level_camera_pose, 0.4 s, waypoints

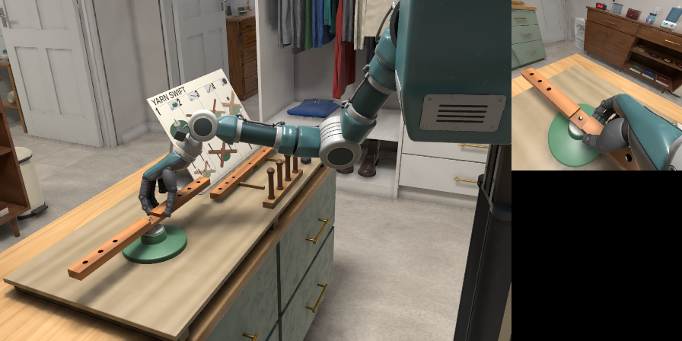R -243 504 934, -2 91 -41, -98 6 18, 27, tips 22 26 127, 23 69 125, 3 66 126, -13 58 119, -21 38 54. Base. Camera 619, -2 40 91, 100 4 0
R439626483498591459402506518027t500500500i500500500m500500500r500500500l500500500 B500500500

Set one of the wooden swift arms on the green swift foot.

R439628484498591459402506517012t495526493i499488497r501491496
